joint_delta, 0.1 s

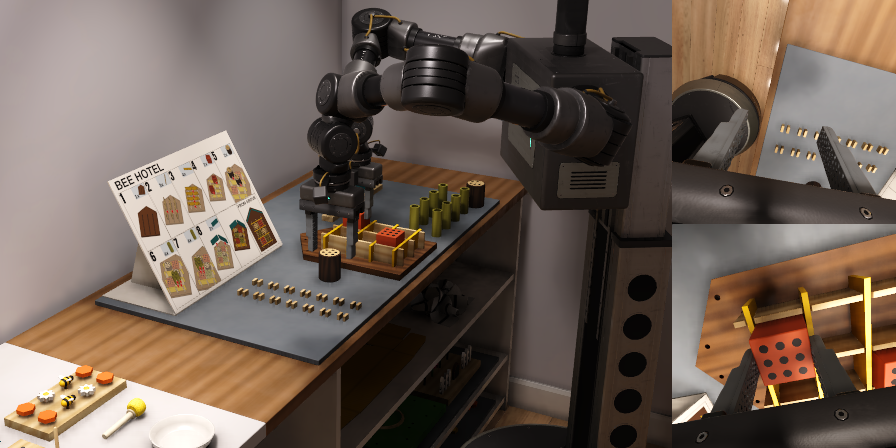R joints 100 35 -117 119 -67 -3 113, 448 -245 849, 0 0 -100, -85 53 0, 48. L joints 115 28 -121 101 -68 18 39, 540 241 963, 0 0 -100, 86 -52 0, 68. Torso joints 698. Base. Camera 658 1949 1681, -7 -93 -36, -100 7 0

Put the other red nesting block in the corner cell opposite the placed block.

R484498497492506485493491 L500500500501500500500500
